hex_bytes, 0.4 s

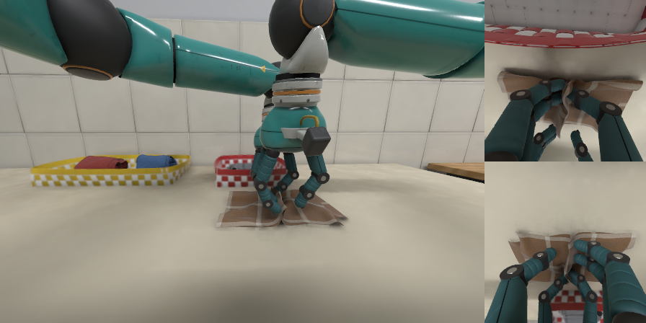R 74 117 247, 3 99 16, -100 4 -6, 25, tips 0 -22 146, 12 21 146, -12 21 146. L 67 138 332, -3 99 -16, 100 4 7, 0, tips 0 8 143, 12 -8 144, -12 -8 145. Base. Head -3 12. Camera 935, 0 21 98, 100 0 0

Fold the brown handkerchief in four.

807800826800800800CCC800800800800800800800800800800800800800800800FFF800800800800800800800800800800800800800800
